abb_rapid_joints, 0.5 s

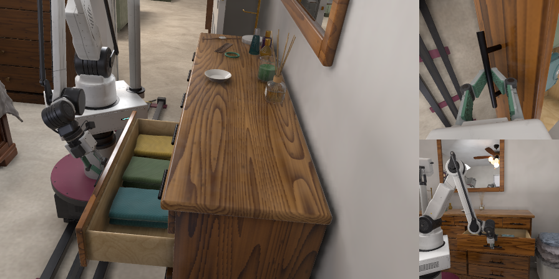R joints 31 32 164 31 89 3, 489 -126 50, 28 42 -86, 48 71 51, 7. Torso joints 66. Camera 1530 -411 841, -71 49 -52, 52 85 8
MoveAbsJ [30.8,31.7,163.6,30.6,88.6,2.8], vmax, fine, tool0;
g_MoveTo 7.5;
Set_torso [65.6];

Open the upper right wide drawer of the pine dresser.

MoveAbsJ [31.3,31.5,163.3,30.2,88.9,2.4], vmax, fine, tool0;
g_MoveTo 22.8;
